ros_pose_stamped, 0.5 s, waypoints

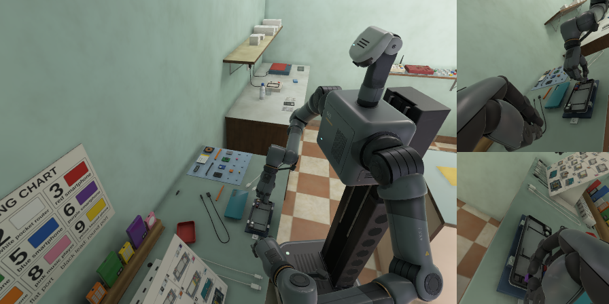R 338 -39 854, 0 0 -100, 57 82 0, 0, tips 17 36 108, 25 55 110, 6 44 63, -13 42 57. L 408 284 981, 8 -43 -90, -34 84 -43, 0, tips 16 -41 123, 24 -52 125, 6 -51 124, -13 -52 121. Base. Camera 530 687 1687, -3 -80 -60, -100 6 -3
right_pose: {position: {x: 0.3376, y: -0.0389, z: 0.8542}, orientation: {x: -0.296, y: -0.955, z: 0.000, w: 0.000}}
right_gripper: {position: 0.0000}
right_thumb: {thumb_x: 0.0167, thumb_y: 0.0357, thumb_z: 0.1076}
right_index: {index_x: 0.0246, index_y: 0.0547, index_z: 0.1095}
right_middle: {middle_x: 0.0056, middle_y: 0.0442, middle_z: 0.0633}
right_ring: {ring_x: -0.0135, ring_y: 0.0421, ring_z: 0.0573}
left_pose: {position: {x: 0.4081, y: 0.2837, z: 0.9807}, orientation: {x: 0.176, y: -0.959, z: 0.223, w: 0.001}}
left_gripper: {position: 0.0000}
left_thumb: {thumb_x: 0.0163, thumb_y: -0.0410, thumb_z: 0.1229}
left_index: {index_x: 0.0239, index_y: -0.0520, index_z: 0.1249}
left_middle: {middle_x: 0.0056, middle_y: -0.0505, middle_z: 0.1244}
left_ring: {ring_x: -0.0130, ring_y: -0.0516, ring_z: 0.1211}
base: {forward: 0.0000, left: 0.0000, turn_left: 0.000}

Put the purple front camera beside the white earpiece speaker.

right_pose: {position: {x: 0.3381, y: -0.0393, z: 0.8461}, orientation: {x: -0.286, y: -0.958, z: -0.009, w: -0.012}}
right_thumb: {thumb_x: 0.0179, thumb_y: 0.0425, thumb_z: 0.1045}
right_index: {index_x: 0.0236, index_y: 0.0488, index_z: 0.1061}
right_middle: {middle_x: 0.0056, middle_y: 0.0443, middle_z: 0.0632}
right_ring: {ring_x: -0.0132, ring_y: 0.0413, ring_z: 0.0577}
left_pose: {position: {x: 0.4082, y: 0.2836, z: 0.9808}, orientation: {x: 0.176, y: -0.959, z: 0.223, w: 0.001}}
left_gripper: {position: 0.0002}
left_thumb: {thumb_x: 0.0164, thumb_y: -0.0440, thumb_z: 0.1224}
left_index: {index_x: 0.0239, index_y: -0.0500, index_z: 0.1240}
left_middle: {middle_x: 0.0056, middle_y: -0.0498, middle_z: 0.1241}
left_ring: {ring_x: -0.0135, ring_y: -0.0518, ring_z: 0.1211}
base: {forward: -0.0001, left: 0.0000, turn_left: 0.000}
